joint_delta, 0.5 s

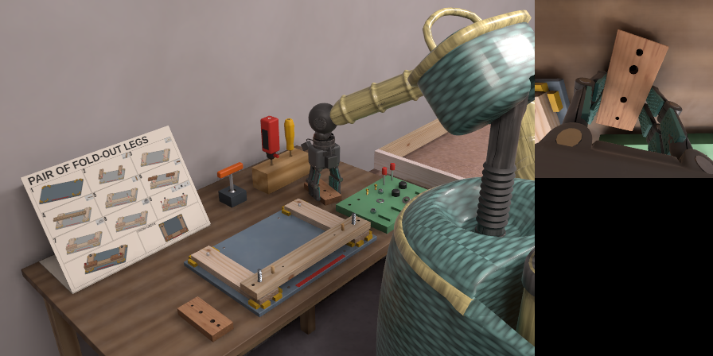R joints 120 36 43 91 116 64 44, 826 -259 21, 0 0 -100, -10 -100 0, 57. Torso joints 503. Camera -418 644 862, 77 -44 -46, -52 -85 -5

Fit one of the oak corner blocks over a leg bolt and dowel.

R537505528549502532421482
